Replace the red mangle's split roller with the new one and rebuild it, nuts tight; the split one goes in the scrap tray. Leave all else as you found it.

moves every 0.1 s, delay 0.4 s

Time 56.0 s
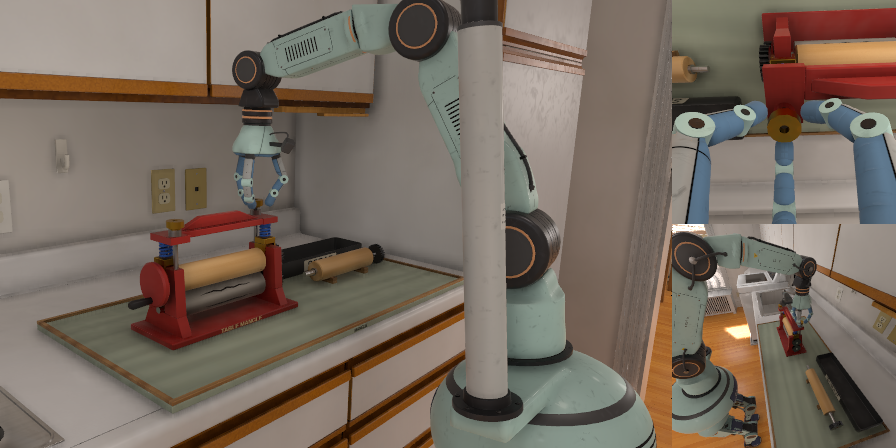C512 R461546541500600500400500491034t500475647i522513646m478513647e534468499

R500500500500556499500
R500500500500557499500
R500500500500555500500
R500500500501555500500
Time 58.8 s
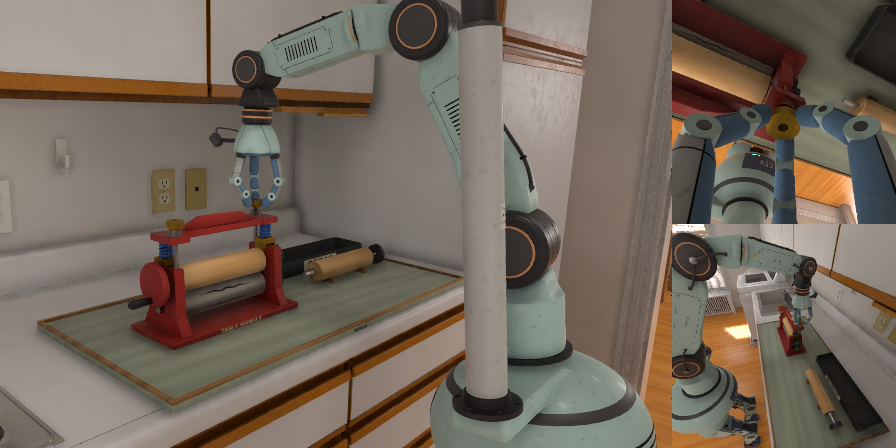C512 R461546541500600500557500582023t500480646i516510646m484510646e535468499

R501499499500444501500
R501499499500444501500
R501499499500444500500
R501499499500444500500
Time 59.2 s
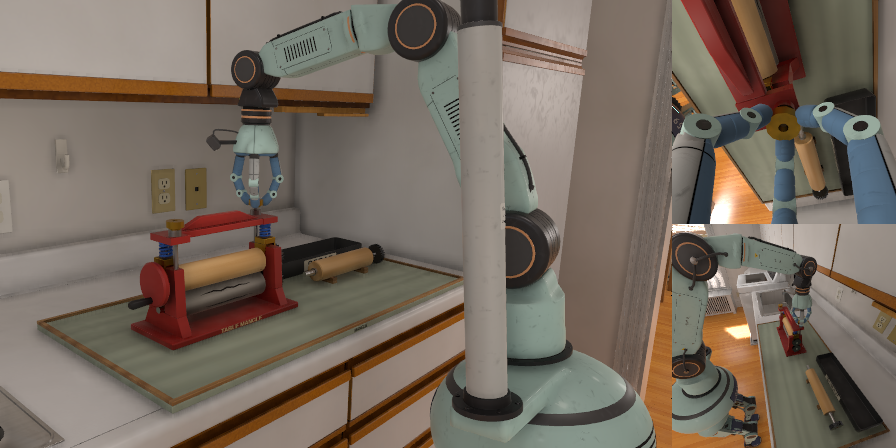C512 R461546541500600500487500599023t500480646i516510646m484510646e534468499

R501499499499444500500
R501499500499445500500
R501499500500445500500i487488492m515487490
R502499500500444500500
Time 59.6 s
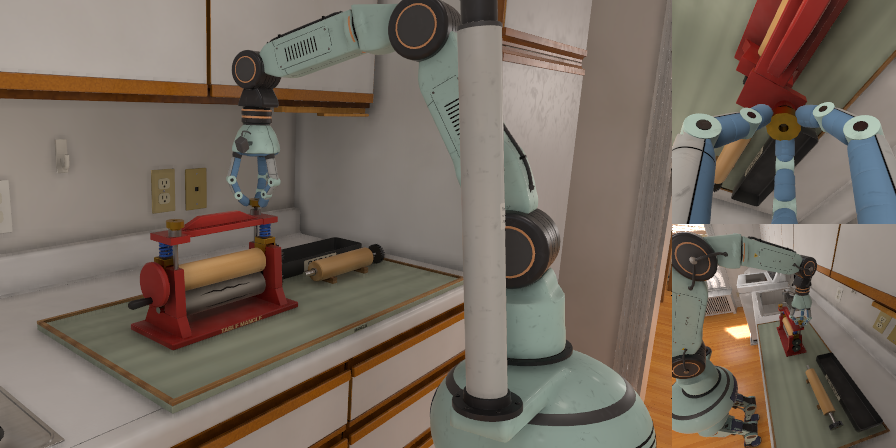C512 R461546541500600500417499556023t500480646i516511646m484510646e535468498

R502499500500443500500
R501499500500444500500
R501499500500444501500
R501499500500444501500
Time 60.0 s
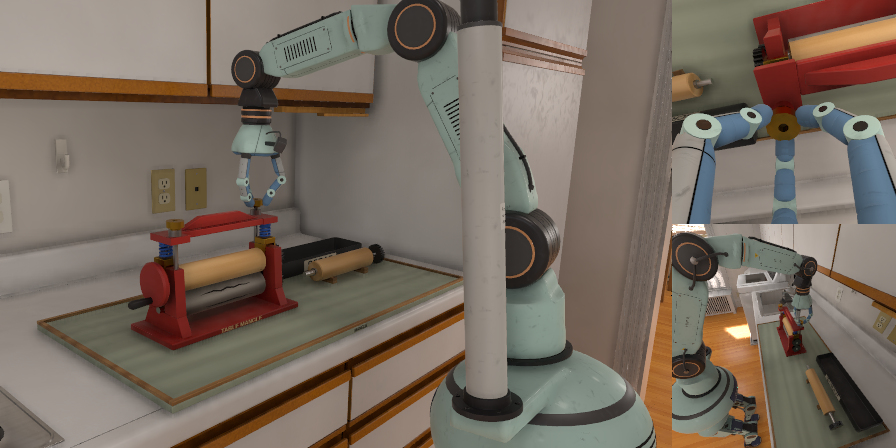C512 R460546541500600500406500467023t500480646i516510646m484510646e534468499

R501499501500445500500
R501499501500444500500
R501499501500443500500
R501499501500444501500i488487492
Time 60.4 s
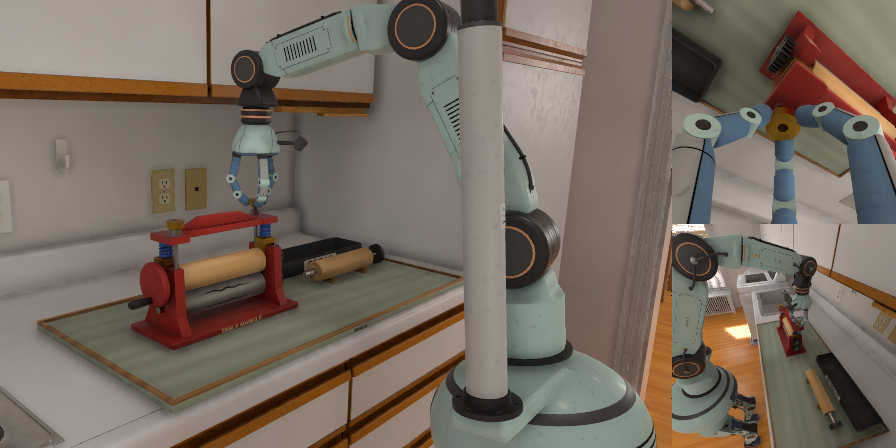C512 R461546541499600500462500408023t500480646i516510646m484510646e535468499

R500499501500449501500
R500498501500468500500
R500497501
R500498501500498500500
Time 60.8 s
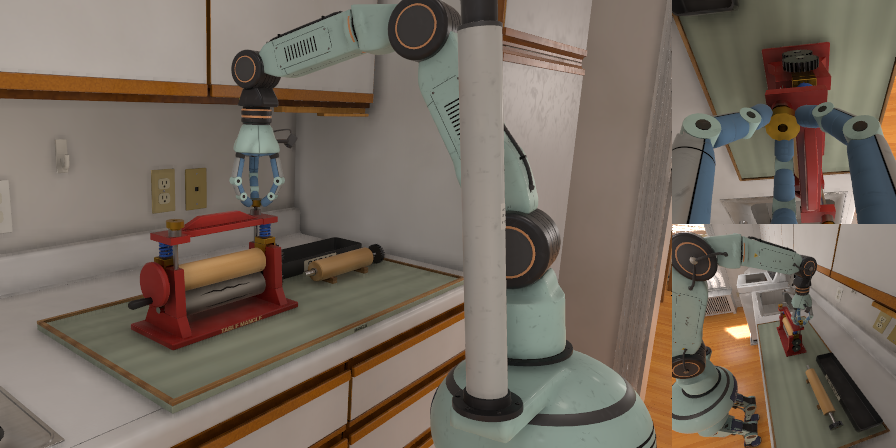C512 R461546541500600500544500410023t500480646i516510646m484509646e535468499

R500499500
Ri487489492m514487491
hold
R500498500
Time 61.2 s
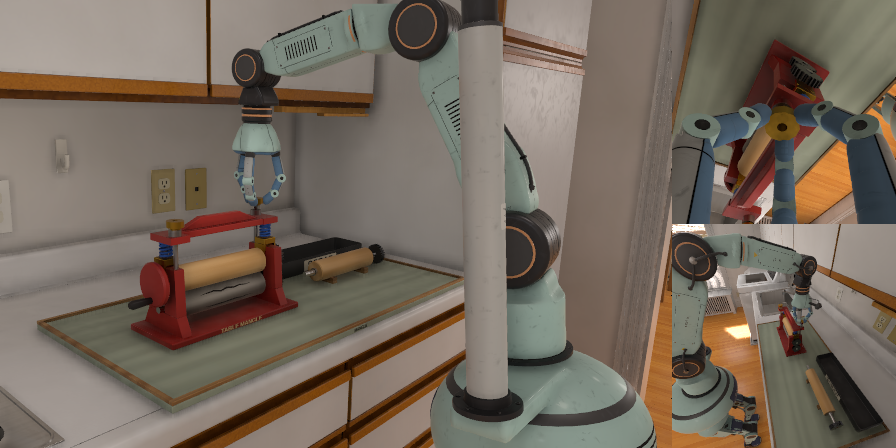C512 R461545541500600500575500433023t500479646i517509646m484509646e535468499

R500493500
R501488500
R505486497500503500500
R510486493500507500500
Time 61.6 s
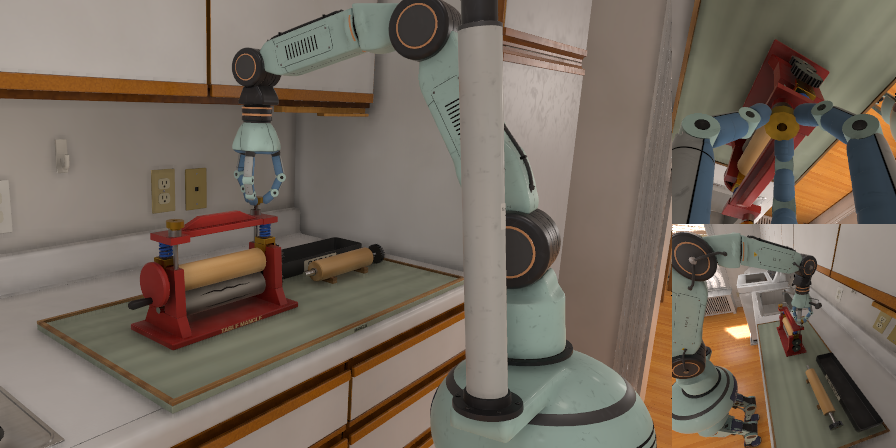C512 R461545541500600500575500433023t500479646i517508646m484509646e535468498

R517495488500512500500
R523505485500516500500m513487492
R526511483500518499500
R526513483500518499500
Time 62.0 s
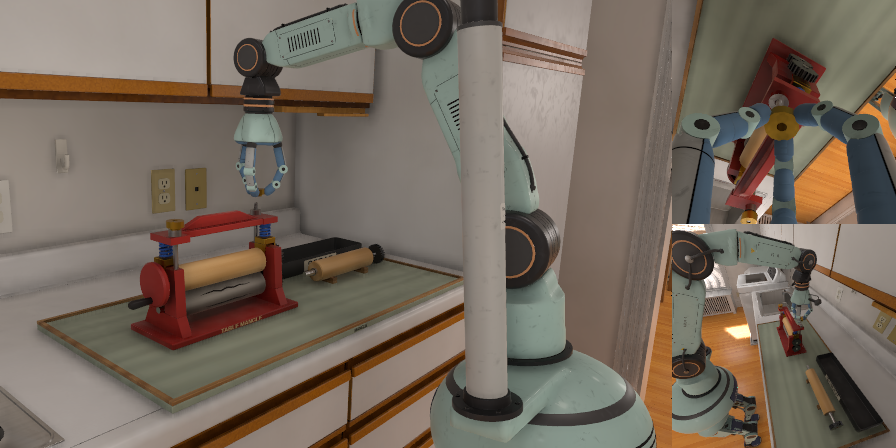C512 R463539540500600500571500430023t500479646i517508646m484509646e538466497

R524515485500518500500
R523516486500518500500
R523519488500518499500
R521521490500518499500t500516493i488490493
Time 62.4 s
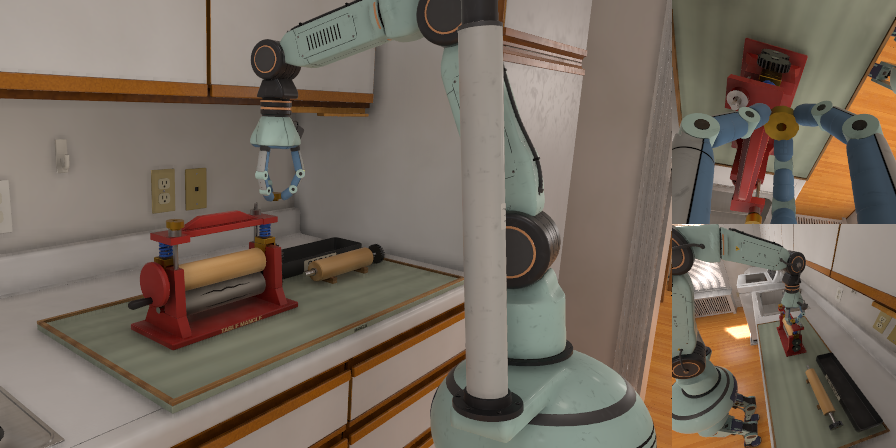C512 R474543533500600500551500414023t500479646i517508645m484508646e547461491

R519524492500518500500
R518526493500518500500
R517528494500518500500
R517528495500518500500
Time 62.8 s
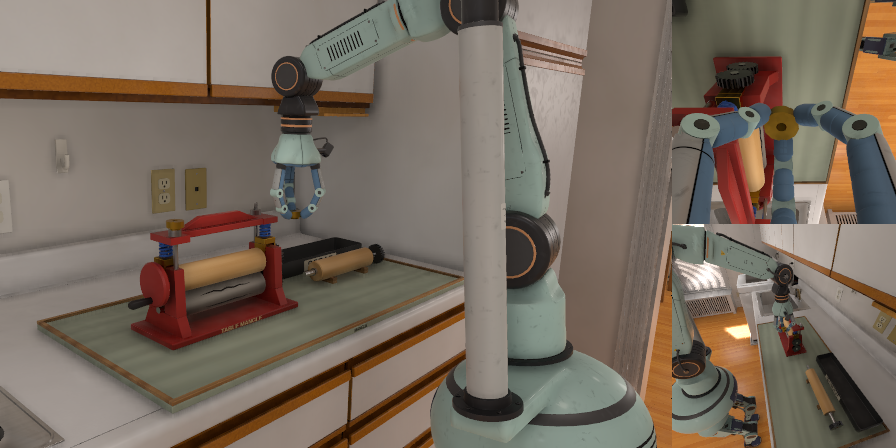C512 R482550528500600500529500404023t500479646i517508645m484508646e553459488

R517528495500518500500
R517529495500518500500
R517529494500518499500
R517528495500518499500
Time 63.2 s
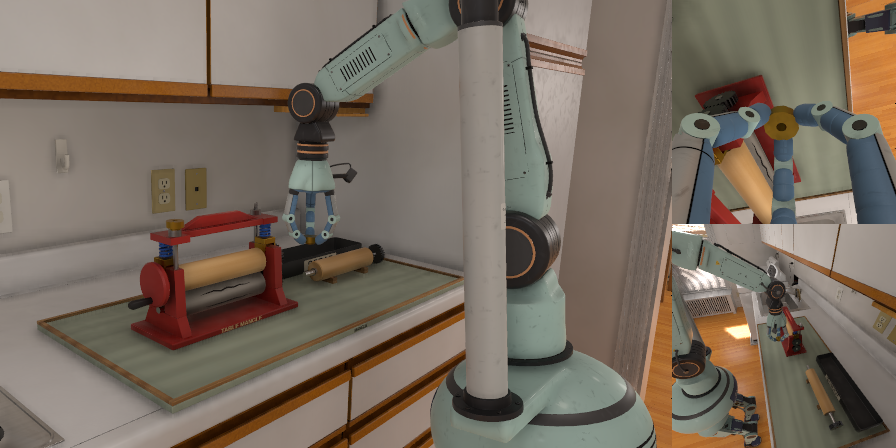C512 R491564524500600500498500400023t500479646i517508645m484508646e556459487

R517528495500518500500
R517529495500518500500
R515530495500516500500
R512529496500513500500
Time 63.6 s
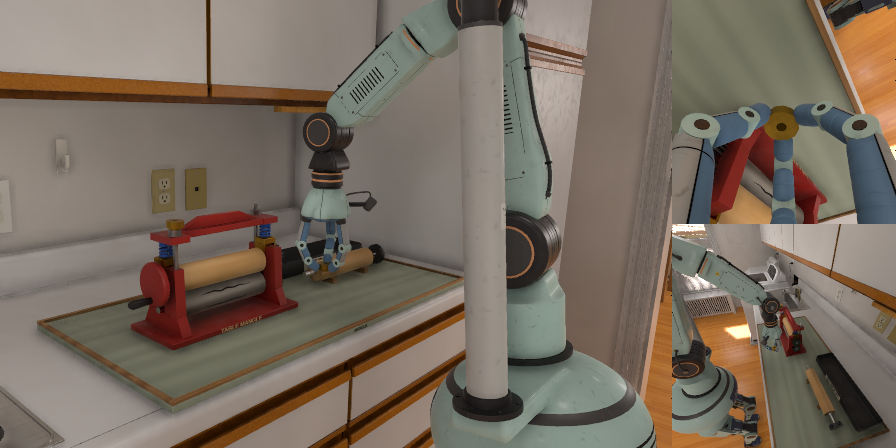C512 R498576522500600500471500404023t500479646i517508645m484508646e555459487

R507524498500508500500
R503518499
R501513500i489490494m512487492
R500509500
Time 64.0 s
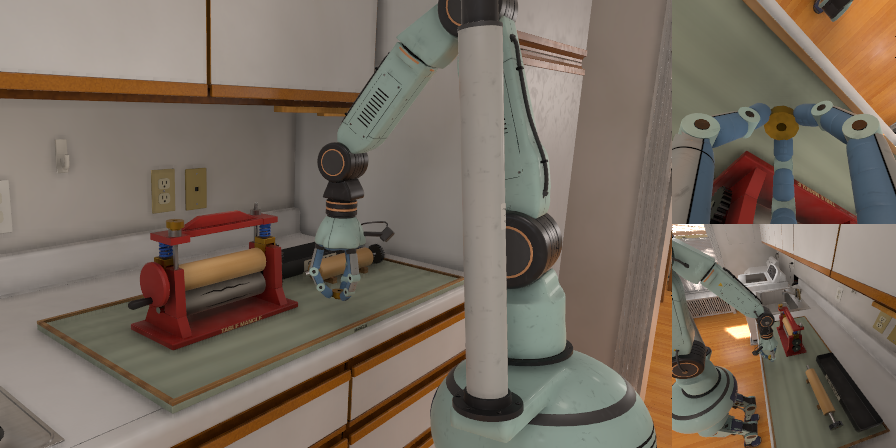C512 R504590520500600500449500414023t500479646i517508645m484508646e551460490

R500505500
hold
hold
hold
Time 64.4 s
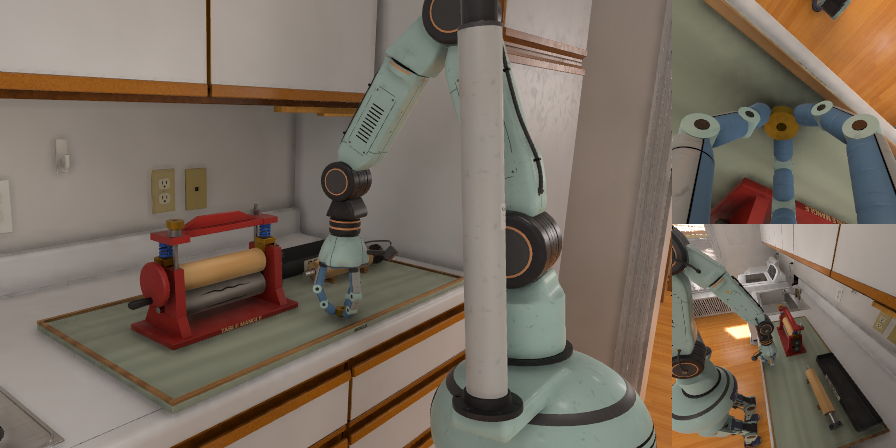C512 R505596520500600500447500415023t500479646i517508646m484508646e547462493

Rt500508497i495495497m506493497
Rt500501500i499500500m501500500
R500500500t500498500i502501500m498501500
Rt500496500i504502500m497502500
Rt500493499i507504500m493504499
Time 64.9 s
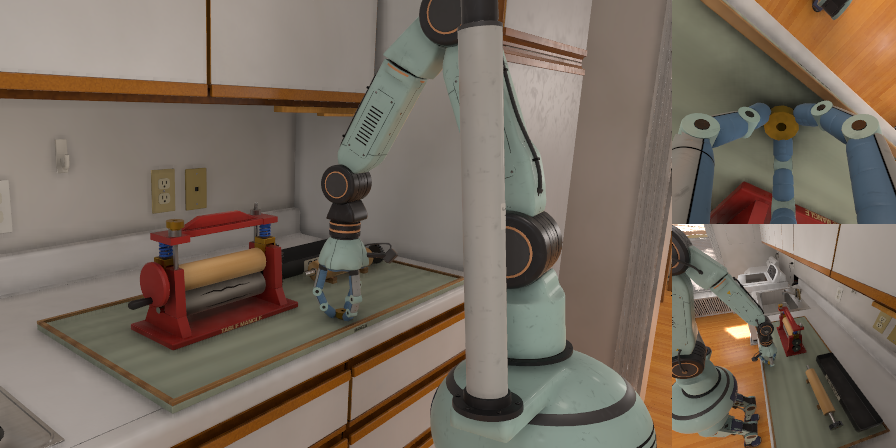C512 R505596520500600500447500415023t500478647i517508646m484508646e546462494

Rm493504500
Rt500498500i504503501
hold
R500496500i501501500
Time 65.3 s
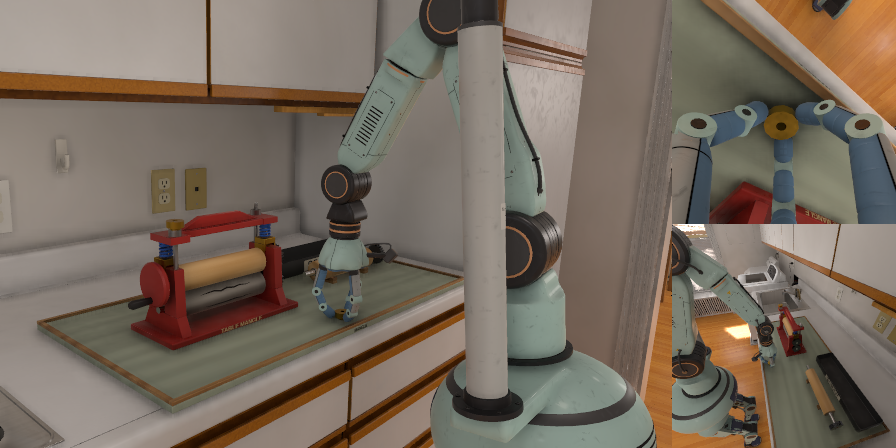C512 R505596520500600500447500415032t500474647i520511646m481511646e546462494

R500488500m500501500
R496479498500502500500
R490473493500506500500
R482471488500511500500
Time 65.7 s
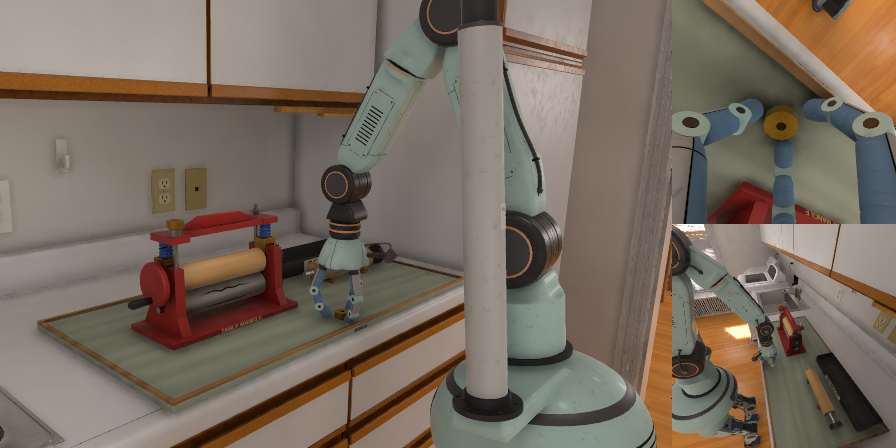C512 R505596520500600500447500415040t500472647i524513647m475514646e547462493

R474473483500515500500
R470476480500517500500
R468476480500519500500
R469476480499519500500
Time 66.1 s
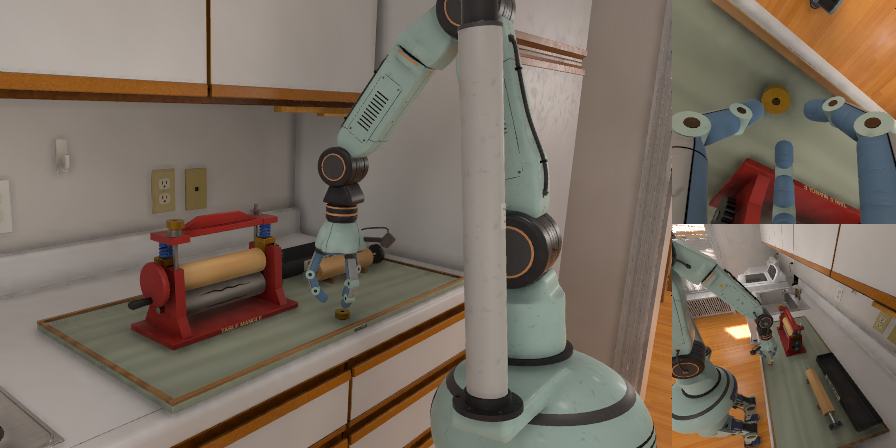C512 R501585517500600500440500420041t500472647i525514646m476514646e553459488

R469476480499519500500
R469476480499518500500
R469476480500518500500
R469476479500519500500
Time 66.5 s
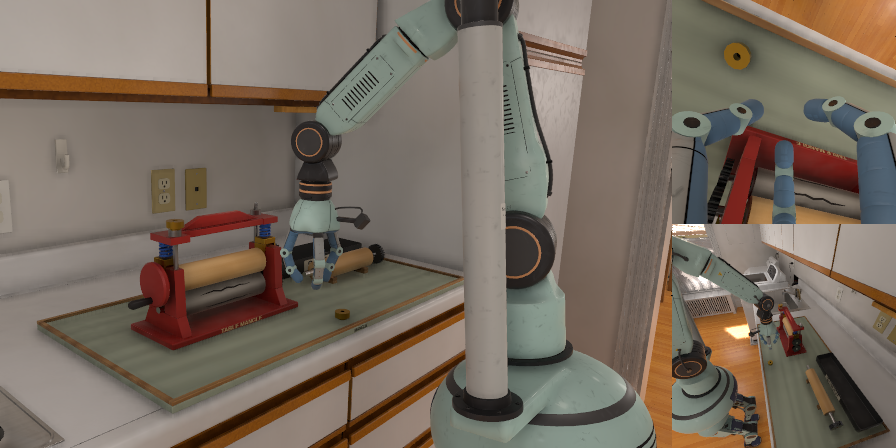C512 R488574508500600500421500439041t500472647i525514646m476514646e553459486

R469477479499519500500
R469477481499518500500
R468476482500518500500
R468477483500518501500
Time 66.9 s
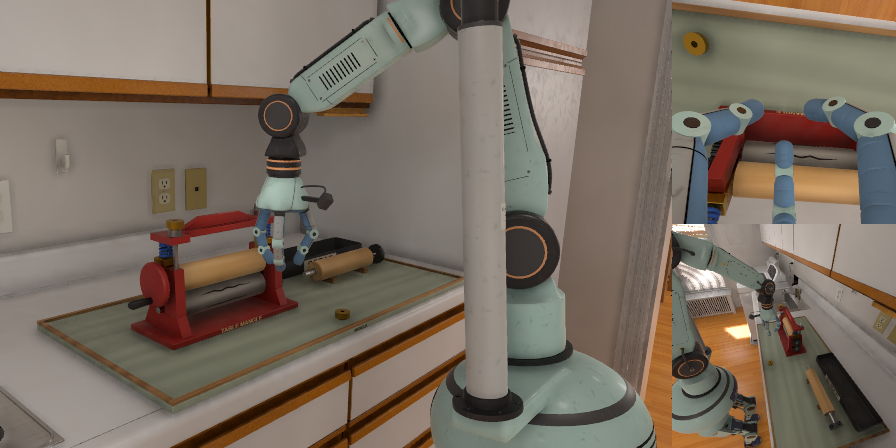C512 R474563500500600501407501464041t500472647i525514646m476514646e549460485

R467478486500518501500
R466477489500519500500
R464478492500519500500
R464479496500518500500
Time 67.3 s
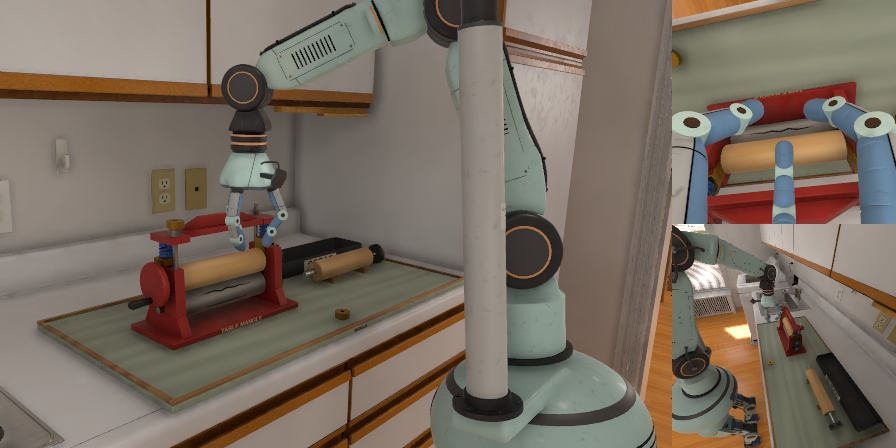C512 R462554493501600500401501487041t500472647i525514646m476514646e543461484

R464480499500517501500
R468482500500515501500
R477487500500511500500
R486493500500507500500
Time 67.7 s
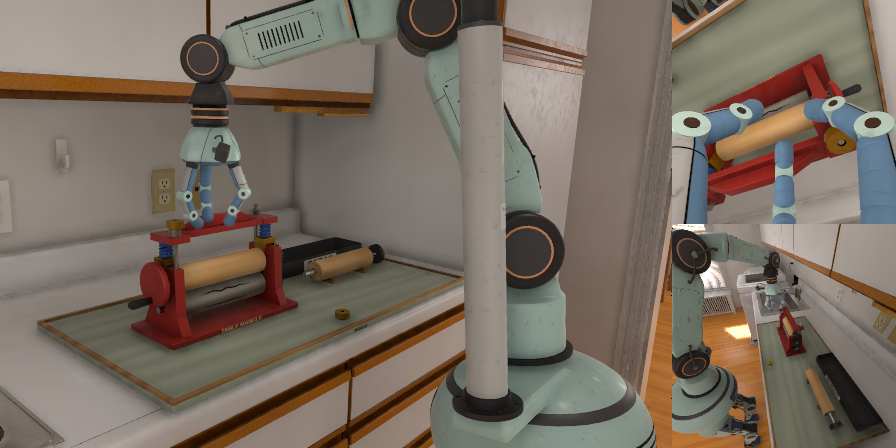C512 R447544488501600500401500516041t500472647i525514646m476514646e533465483

hold
hold
hold
hold
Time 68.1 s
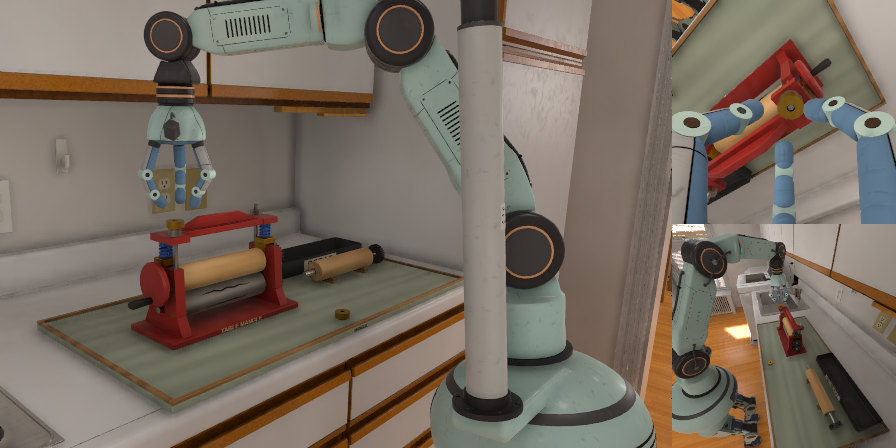C512 R434537488501600500407500536041t500472647i525514646m476514646e520472483

R499507500
R499515500
R500521500
R500521500t500505500i496498500m504498500
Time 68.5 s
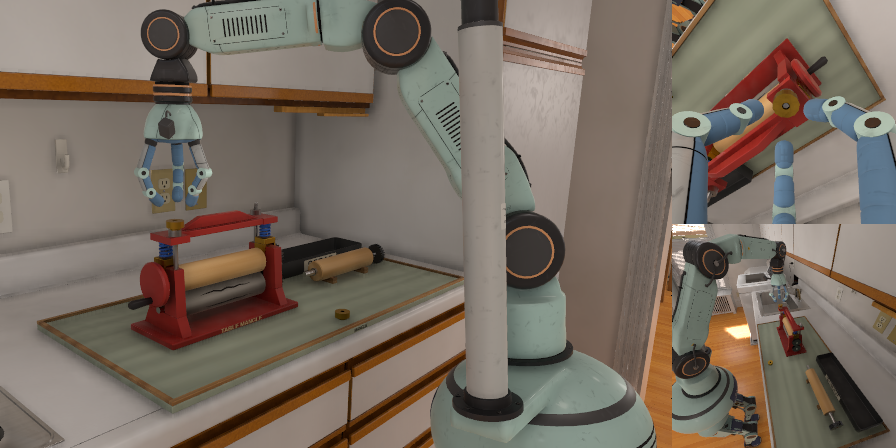C512 R434537488500600500407500536041t500472647i525514646m476514646e520473483

R500517500
R500512500t500505500m504498500
Rt500505500i496498500m504498500
Rt500505500i496498500m504498500
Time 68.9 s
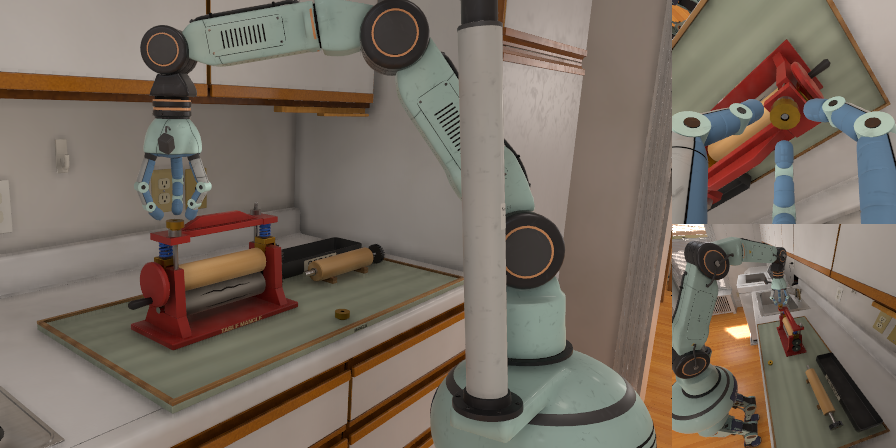C512 R434544488500600500407500536040t500472647i525514646m476514646e520473483

R500500500t500505500i496498500m504497500
Rt500505500i499499500m499500500
R500500500500496501500t500505497i494497497m506496497
R500500500500477501500t500510495i487493494m513492494
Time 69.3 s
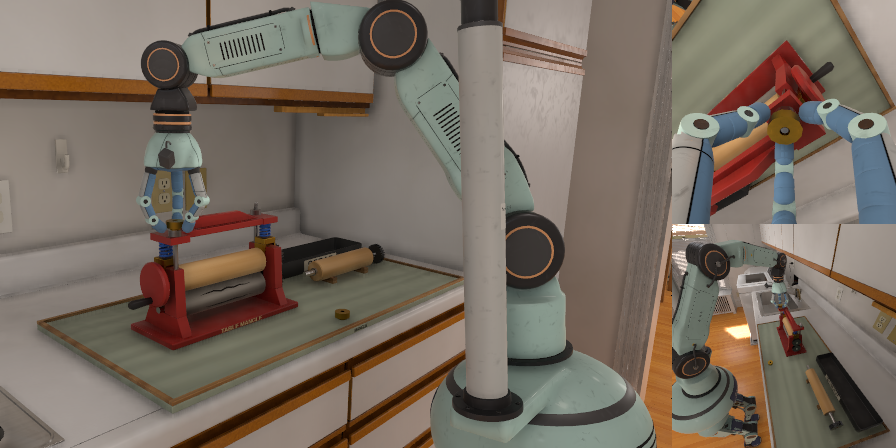C512 R434548488500600500407500536028t500479647i519511646m481512647e519473483

R500500500500457500500t500514492i482490490m519489490
R500500500500448500500t500509496i489491494m513494494
R500500501500446500500t500510495i491488494m517497493
R499499502500446500500t500512495i493488495m521500492
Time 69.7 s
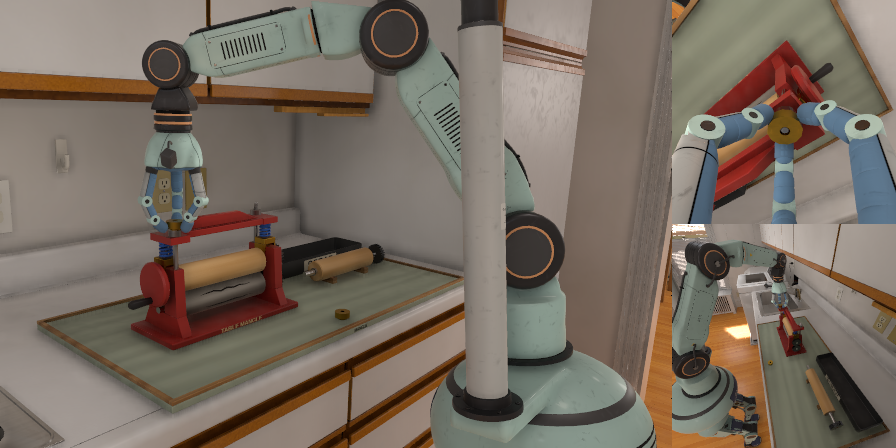C512 R434548488499600500403499523025t500481646i517512646m481510646e520473483

R499500500499445500500t500513494i490484492m522502491
R500500499499445500500i491480491m521505492
R500499498500445500500i492478491m521508492
R500499498500444500500i492478491m521507492
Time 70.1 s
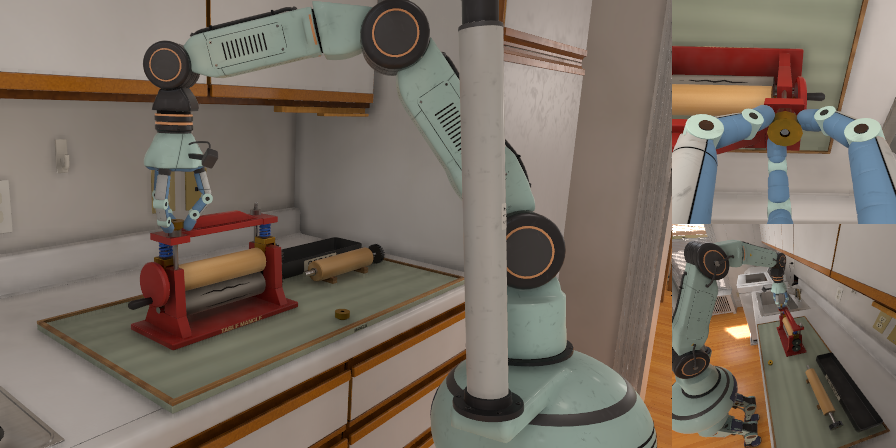C512 R434548489500600500415500447022t500482646i514515645m481502645e520473483

R502500498500445500500
R503500498500446501500i486484491m517502493
R504500498500446500500
R504500499500446500500
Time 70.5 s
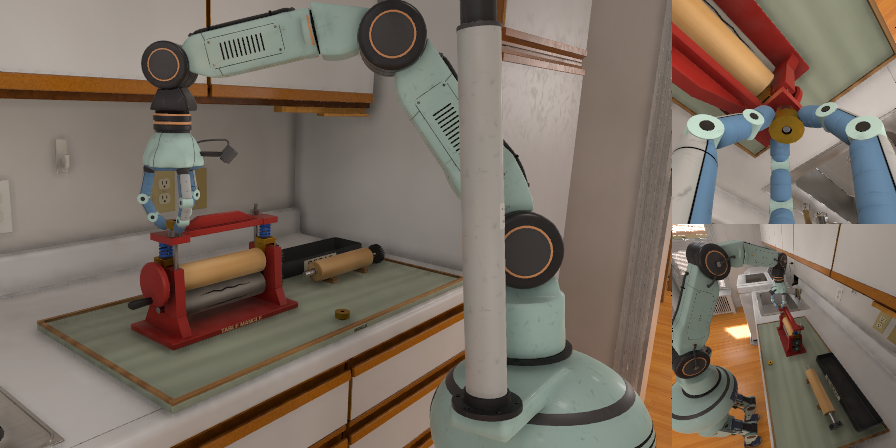C512 R433548489500600500481500402022t500483646i519511646m484507645e519473484

R504500500500446500500t500510496i488489494m512500496
R504500500500446500500t500503499i496496499m504500499
R504500501500449500500t500499500i501500500m499500500
R503500502500468500500t500497500i503501500m497502500
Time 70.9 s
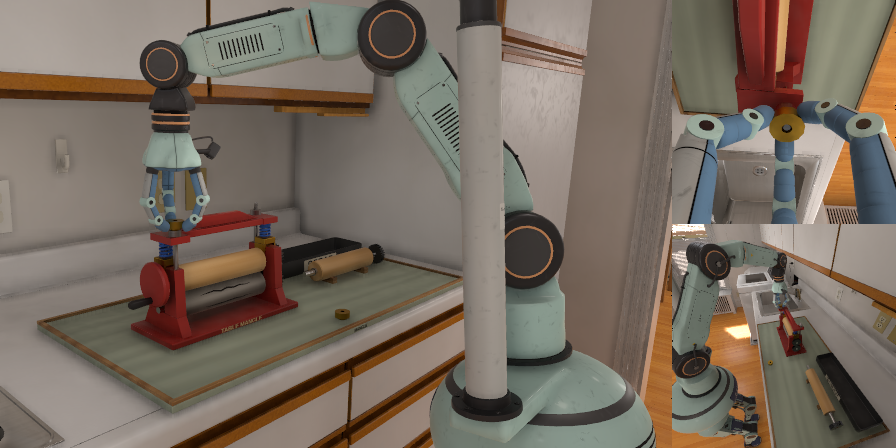C512 R433548488500600500550500413022t500482646i520510646m486509645e519473483

Rt500497499i504502499m497503499
R501501501500498499500i503502500m499503499
Ri499500500
R500500500i499499500
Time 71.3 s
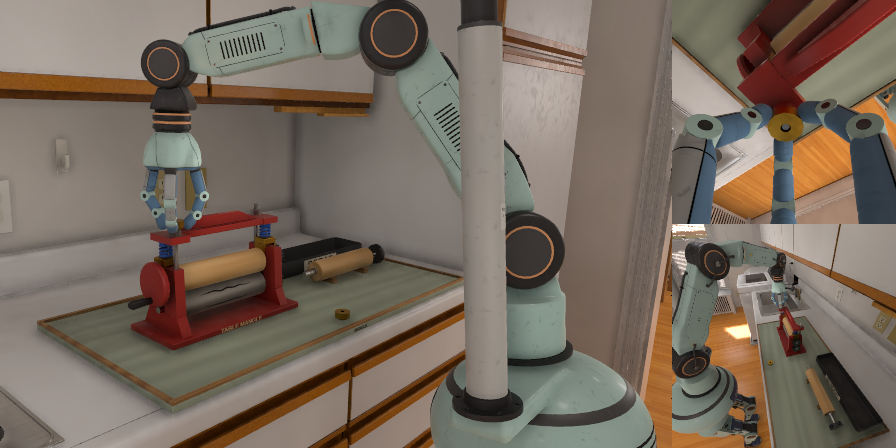C512 R434548488499600500596501473027t500479647i521510646m482508646e520473483

R500500500500505500500
R500500500500524500500
R500500500500544500500
R500500500500554500500
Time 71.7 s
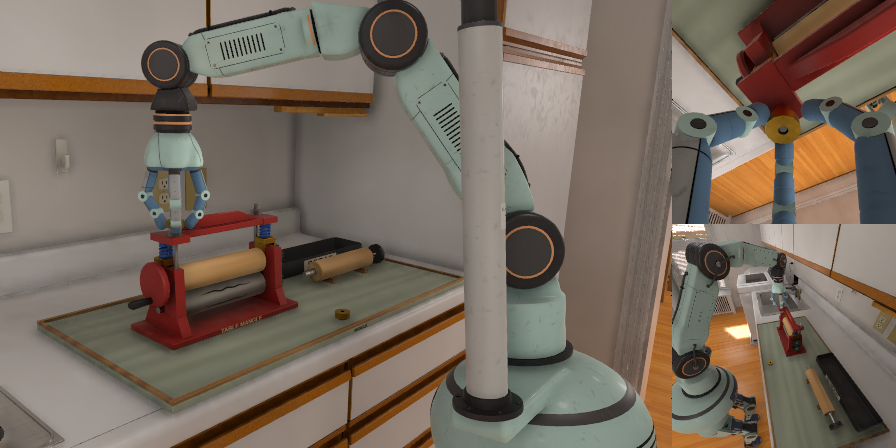C512 R434548488500600500597500475031t500477646i522511646m481511645e519473483

R500499500500555500500
R500499500500555500500t500499500i500501500m499500501
R500500500500555500500m498500501
R500500500500556499500
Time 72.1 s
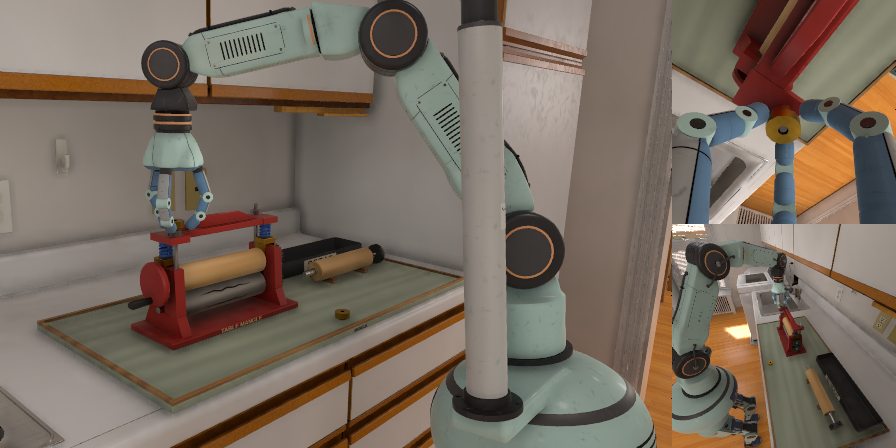C512 R434548488500600500569500428031t500477646i522511646m481511645e519473483

R500500500500556499500t500499501
R500500500501556499500m499501501
R500500500501556500500m499501501
R500500500500556500500t500499500i500501501m499501501
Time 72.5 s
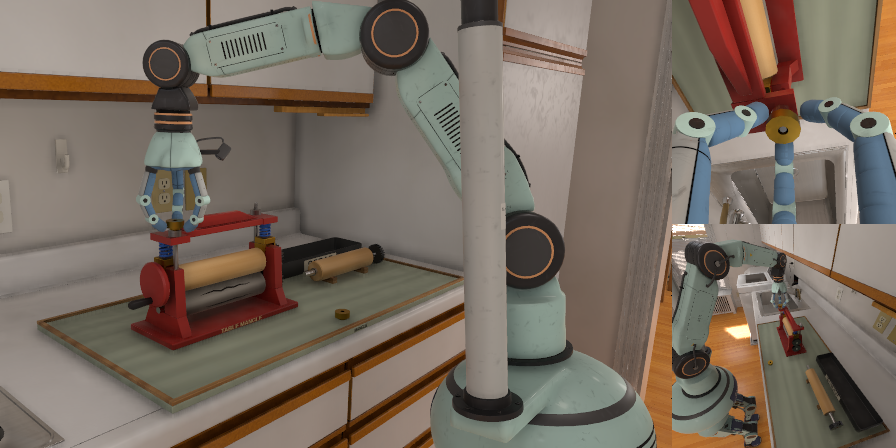C512 R434548488499600500504500400032t500476646i522512646m480512646e520473484

R500500501500556500500
R500500501500555500500m499500500
R500500500500555500500
R500500500500556500500
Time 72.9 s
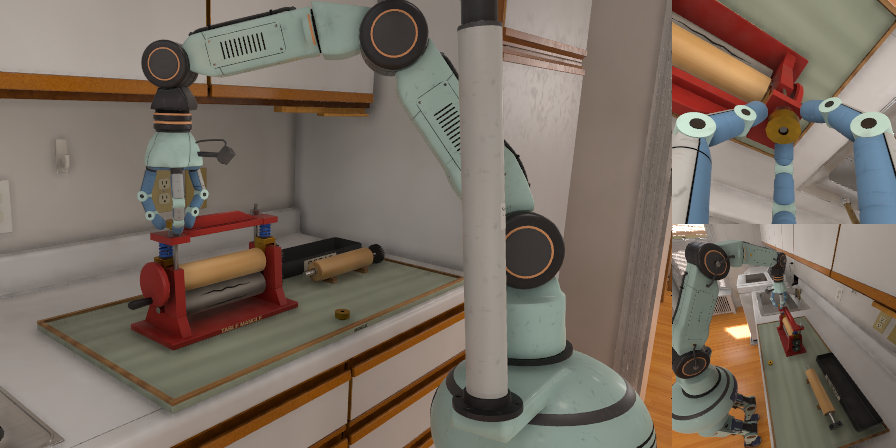C512 R434548488500600500421500439034t500475647i522512646m479512647e520473483

R500500500500555500500
R500500500500556499500
R500500500500556499500
R500500500500555500500
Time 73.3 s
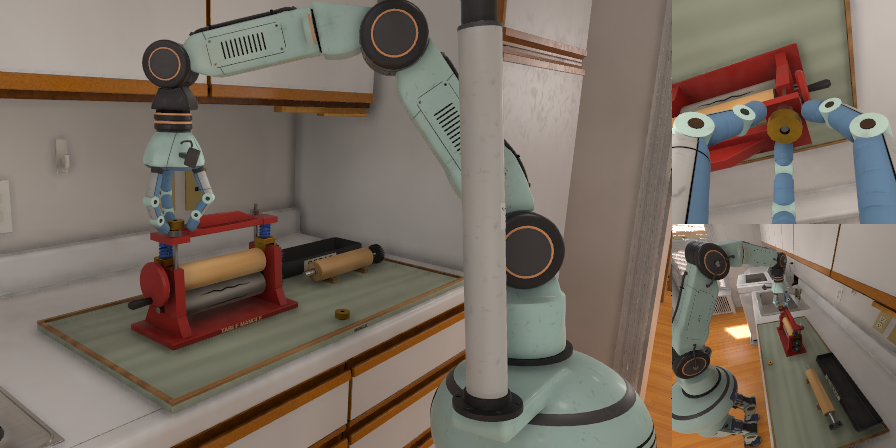C512 R434548488500600500401500516035t500474647i523513647m478512647e520473483

R500500500500556500500
R500500500500556500500
R500500500501556500500
R500500500501555500500
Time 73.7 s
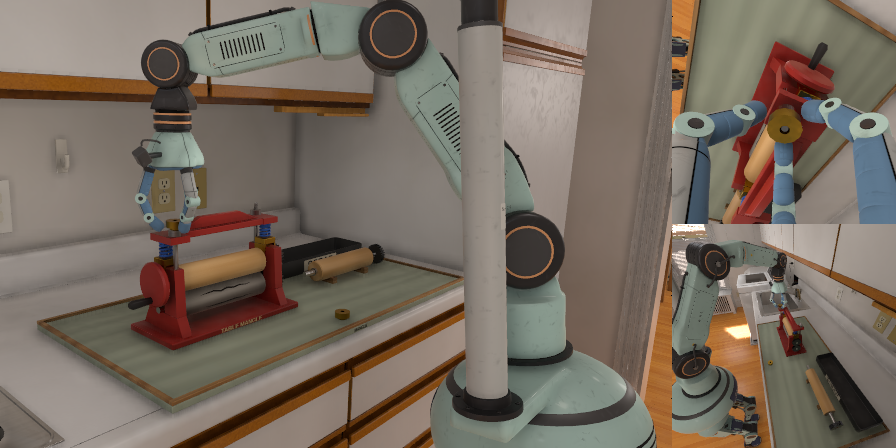C512 R434548488500600500447500585035t500474647i523513647m478512647e519473484

R500500500500555500500
R500500500500556500500
R500500500500556500500t500505500i495497500m504498500
R500500499500555500500
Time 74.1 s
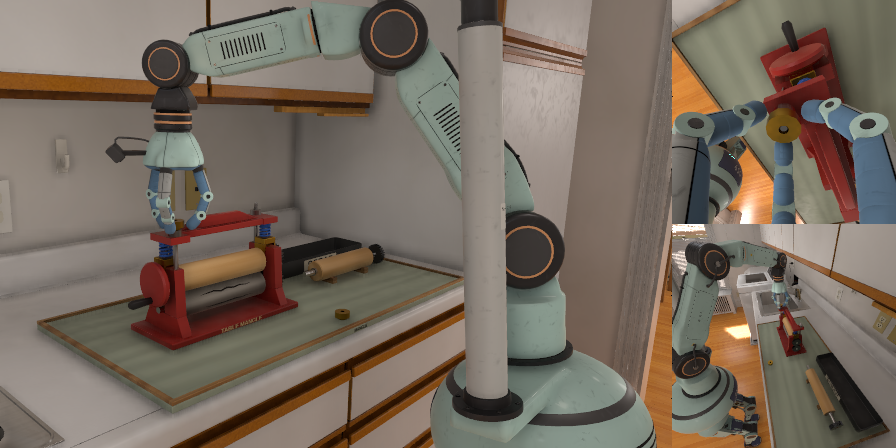C512 R434548489500600500516500599035t500474647i523513647m478512647e519473484

R500500500500552499500t500505500i494497499m504498500
R500500500500533499500t500505500i494497499m504498500
Rt500501500i499500500m504498500
Rt500502499i497499499m501499499
